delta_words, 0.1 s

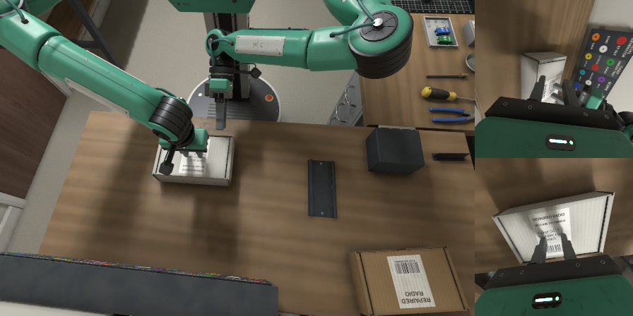R -160 665 301, 1 100 7, -100 0 9, 30. L -79 634 371, -7 59 -81, -5 -81 -59, 35. Base. Camera 752, -5 92 39, 100 5 0

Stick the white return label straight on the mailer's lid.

R down 10 away 3 tipaway 0 L right 47 up 10 near 14 tipaway 5 tipright 1 open 8 B500500500
